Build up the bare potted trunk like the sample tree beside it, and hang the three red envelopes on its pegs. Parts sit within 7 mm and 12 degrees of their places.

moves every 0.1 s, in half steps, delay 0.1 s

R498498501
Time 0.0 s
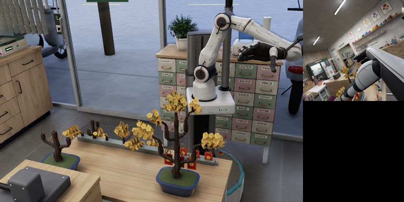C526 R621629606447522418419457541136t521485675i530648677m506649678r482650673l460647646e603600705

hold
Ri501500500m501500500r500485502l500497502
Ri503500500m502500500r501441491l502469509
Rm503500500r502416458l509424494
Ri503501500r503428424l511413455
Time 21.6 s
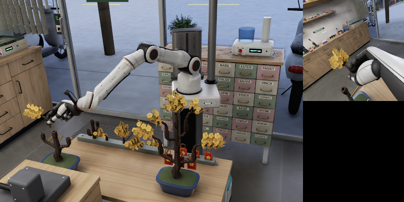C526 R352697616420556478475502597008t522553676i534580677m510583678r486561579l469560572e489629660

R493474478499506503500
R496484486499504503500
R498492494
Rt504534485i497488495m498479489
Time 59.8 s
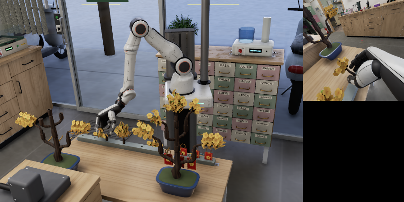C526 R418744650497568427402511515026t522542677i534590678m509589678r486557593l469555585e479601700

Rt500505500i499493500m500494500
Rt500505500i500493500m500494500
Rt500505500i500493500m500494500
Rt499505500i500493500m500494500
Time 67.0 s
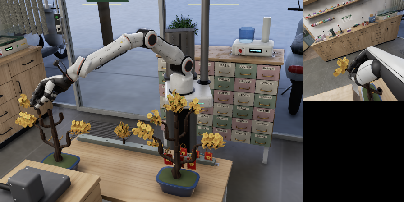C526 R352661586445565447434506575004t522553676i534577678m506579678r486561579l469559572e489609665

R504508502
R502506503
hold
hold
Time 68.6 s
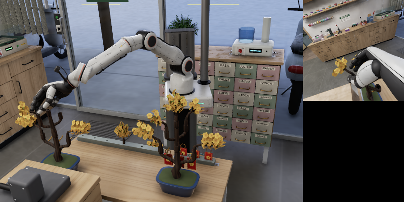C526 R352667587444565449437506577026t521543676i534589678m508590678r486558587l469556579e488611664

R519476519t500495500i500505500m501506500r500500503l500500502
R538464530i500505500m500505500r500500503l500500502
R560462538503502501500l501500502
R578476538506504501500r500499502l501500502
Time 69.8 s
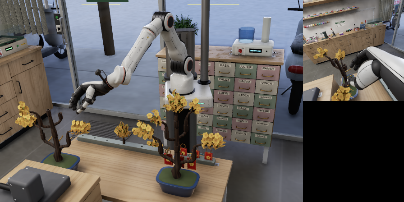C526 R398675599439569461442495581036t521538676i534595678m509595678r486557593l469555584e512589674

R594548514508502497500
R595550516509502499500
R594548514509500499500
R593548517
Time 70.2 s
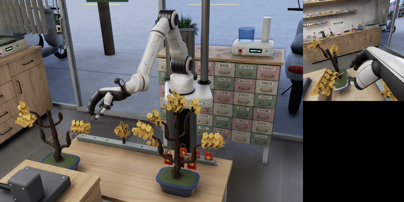C526 R419686603438571465443490581036t521538676i534595678m509595678r486557593l469555584e519587673

R594548518506500498500
R595548520506500498500
R594548518506500498500
R593548520506498498500
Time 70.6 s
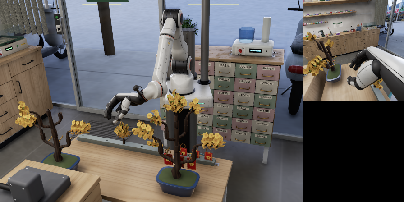C526 R439696606438572468442487581036t521538676i534595678m509595678r486557593l469555584e525586672

R592548522506498498500
R594548526506498498500
R594546526506498498500
R594546526507496500500
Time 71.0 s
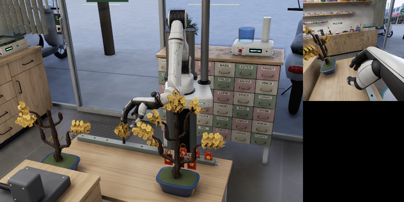C526 R459706611439573470441484579036t521538676i534595678m509595678r486557593l469555584e532587669

R595546527507496500500
R592546529507496500500
R592544529507494500500
R593544531506494501500
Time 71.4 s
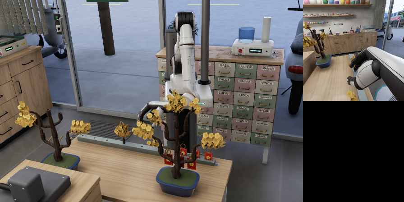C526 R480716617438573471439479577036t521538676i534595678m509595678r486557593l469555584e540589664

R594544528507492503500
R592546522510490508500
R588550513513486513500
R567556498514482515500
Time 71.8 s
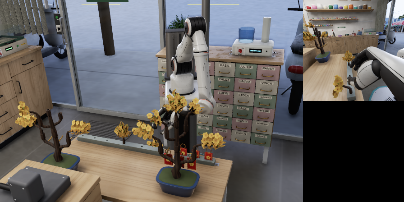C526 R500725622436571471436471571036t521538676i534595678m509595678r486557593l469555584e553595657

R523564483513484513500
R484564475510490508500
R470548479
R474530488
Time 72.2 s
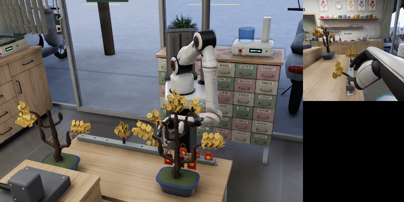C526 R504737618432567471433460562036t521538676i534595678m509595678r486557593l469555584e563611645

R486512497
hold
hold
hold
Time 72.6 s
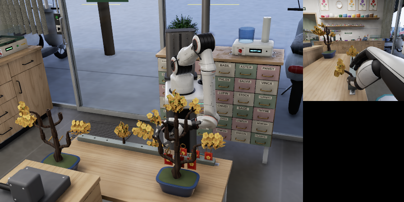C526 R501741617433568471433460562036t521538676i534595678m509595678r486557593l469555584e562614642

hold
R498500501
R496500500
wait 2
R499500503
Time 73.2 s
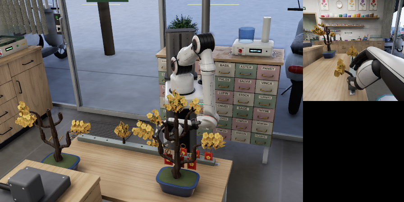C526 R501741617433568471432460562036t521538676i534595678m509595678r486557593l469555584e561614642

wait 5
R492506498t500504500i500496500m500496500
R485512495i500495500m500495500
R485512495t500504500i500495500
R488510496t500504500i500495500m500495500
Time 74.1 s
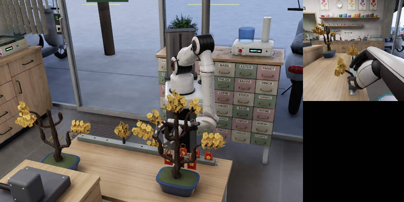C526 R499742616433568471433460562030t521541676i534592678m509592678r486557593l469555584e560615640

R492506498i500495500m500495500
Rt500504500i500495500m500495500
Rt500504500i500495500m500495500
Rt500504500i500495500m500495500
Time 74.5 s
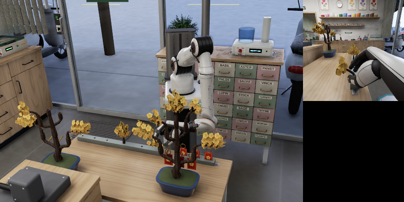C526 R497744615433568471432460562022t522544676i534587678m509587678r486557593l469555584e559617639

Rt500504500i500495500m500495500
Rt500504500i500495500m500495500
Rt500504500i500494500m500495500
Rt500504500i500494500m500501500
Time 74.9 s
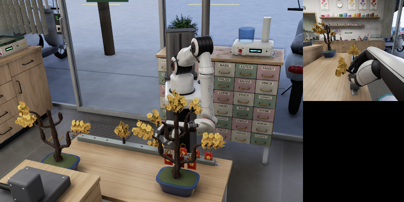C526 R497744615433568471432460562010t522550677i534580678m509581678r486557593l469555584e559617639

Rt500501500i500498500m500499500
Rt501515495i498494497m500492496r500501498l501501498
Rt503528489i496487494m499485493r500500496l501501496
R498498501t503528489r500500496
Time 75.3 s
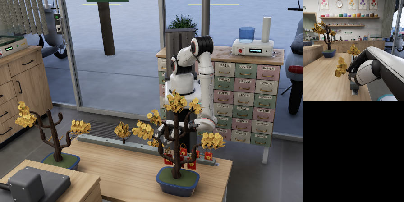C526 R497744615433568471432460562007t522550677i534577679m509581679r486557593l469555584e559617639

R498492501i497486495m499485493r499500496l501501496
R499484503i497486494r499500496l501501497
R499474503r500500496l501501497
R498466501r500501496l500501497
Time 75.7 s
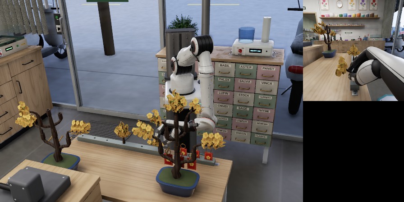C526 R497742615433568471432460562004t522553676i534577678m509579678r486557588l470557579e559615640

R498466501
R498470501t503527490r500501496l500501497
R499482503
R499494503r500501497l500501497
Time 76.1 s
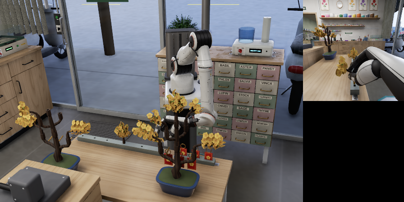C526 R497735615433568470432460562004t522553676i533577678m509579678r486558584l469558576e558609644

Rt503529488i497485494m498484492r499502498
hold
R496496500r499502499
R482486495500492500500t503529489r500502499
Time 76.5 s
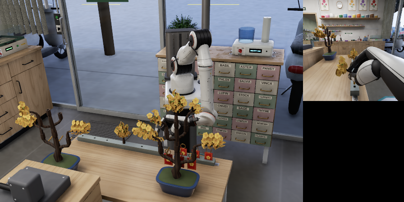C526 R497735615433568471432460562004t522553676i534577678m508579678r486559580l469559573e558609644

R464472485500484500500
R447456476499474498500t503531488m500484492r500501499
R438448473498468497500t504534485i496483493m500482491
R434442471499466498500t504538483i495481492m499480490
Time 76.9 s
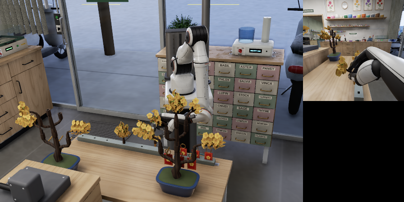C526 R491730611437568463426460554004t522553676i534577678m508579678r486561580l469559573e552603648

R437442471499468498500
R439440470499468498500
R441438471497470499500m500481490
R444436471497472499500
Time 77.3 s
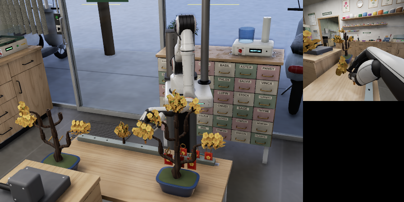C526 R478718604450570449414462533003t521553676i533577678m507578678r486561580l469559573e540591661

R448434469497472502500
R449428468495472503500
R449424468494472502500
R453418466494474502500
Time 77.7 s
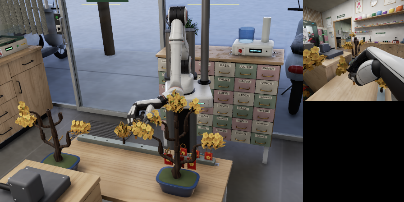C526 R467704596462569438409462515003t522553676i533577678m509578678r486561580l469559573e532583677

R456416464495474503500
R460414459495474503500
R465416460494474502500
R471418462494476502500
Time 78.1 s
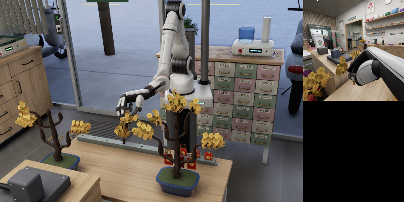C526 R458688588473566430408462499003t522553676i533577678m509578678r486561580l469559572e531578692

R474420462495476503500
R478428464497478502500
R482436468497480502500
R486444474498480501500
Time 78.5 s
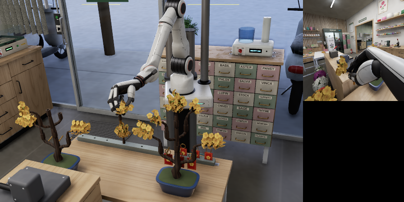C526 R452670578487564424410460481003t522553676i533577678m509578678r486561580l469559572e531577699

R490454476498480501500
R492462479498482501500
R493468481499484503500
R494474483501482502500
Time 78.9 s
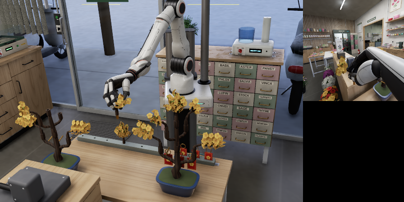C526 R451660572498564423414459468003t522553676i533577678m509578678r486561580l469559572e531577700

R497480483500480500500
R493484485500480500500
R493484485498478501500
R494486487500474500500
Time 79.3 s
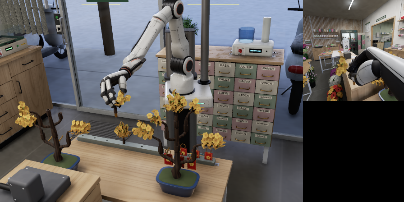C526 R450656568509565424420459456003t522553676i533577678m509578678r486561580l469559573e527577698

R494488487502470499500
R494488490502468499500
R492486491502464499500
R491488494502464499500
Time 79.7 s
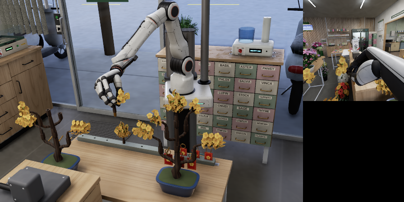C526 R449653566525565429432460439003t522553676i533577678m509578678r486561580l469559572e520580694

R492488495502464499500
R492486495501462497500
R492486498501462497500
R492488498501464497500
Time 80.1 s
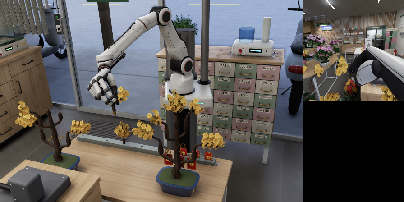C526 R449651565545567440451462421003t522553676i533577678m509578678r486561580l469559572e508585687

R494488499501464497500
R497488499499462498500
R498488501499464498500
R501490502499464498500
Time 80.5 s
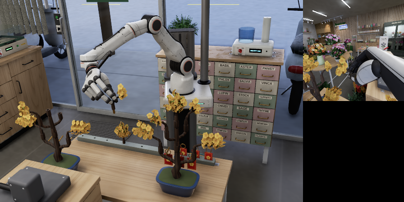C526 R448649565560567457475464410003t522553676i533577678m509578678r486561580l469559572e495595680

R502490503499464498500
R505492504499468498500
R508490505499472498500
R508492505499478498500
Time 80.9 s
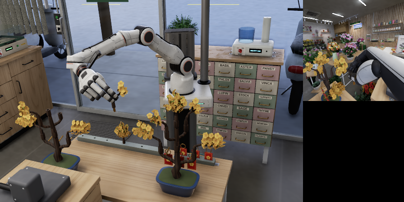C526 R448648567569567474499465406003t522553676i533577678m509578678r486561580l469559572e484608672

R508496505499486498500
R507498503499494498500
hold
hold
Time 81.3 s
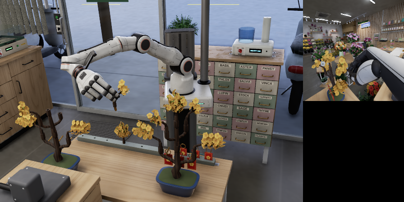C526 R449647568572567482510465407003t522553676i533577678m509578678r486561580l469559572e480615668

hold
hold
hold
R505496504
R507494503
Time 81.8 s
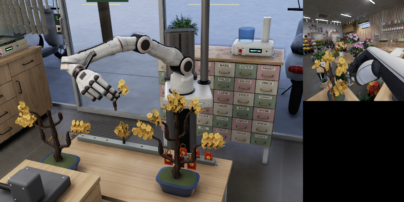C526 R449647568572567482510465407003t522553676i533577678m509578678r486561580l469559572e480616668

hold
hold
hold
B499498500
B497492500
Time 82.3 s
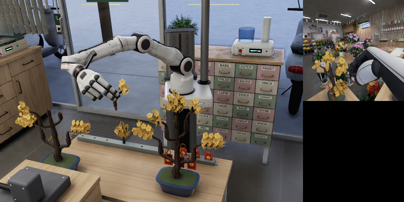C526 R449647568572567482510465407003t522553676i533577678m509578678r486561580l469559572e480615668

B494482500
B490471500
B486461500
B483453499
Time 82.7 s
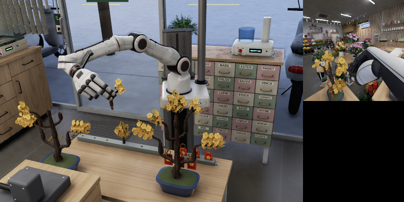C526 R443647571572567482510465407003t522553676i533577678m509578678r486561580l469559572e473615671

B481447499
B480442499
B479439500
B479439499
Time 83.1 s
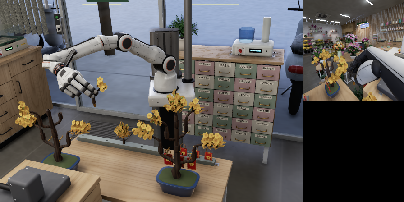C526 R420647580572567482509465407003t522553676i533577678m509578678r486561580l469559572e451615681

B478439499
B479443499
B481448500
B484454500
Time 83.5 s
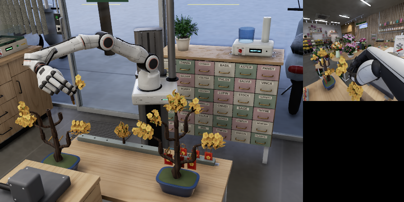C526 R393647592572567482509465407003t522553676i533577678m509578678r486561580l469559572e425615692

B487462500
B490472499
B494482499
B498493500
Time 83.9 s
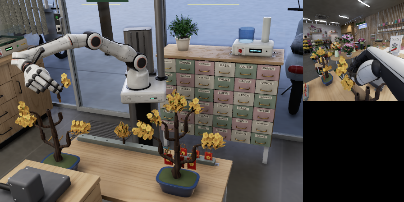C526 R376647599572566482509464407003t522553676i533577678m509578678r486561580l469559572e408615699

hold
hold
hold
hold
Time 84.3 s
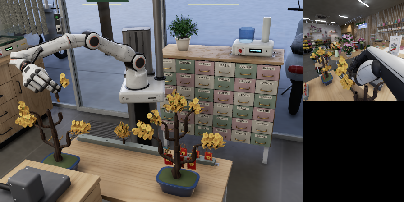C526 R376647599572567482509465407003t522553676i533577678m509578678r486561580l469559572e407615700

hold
hold
hold
R501522502498498501500
R499544498498496501500
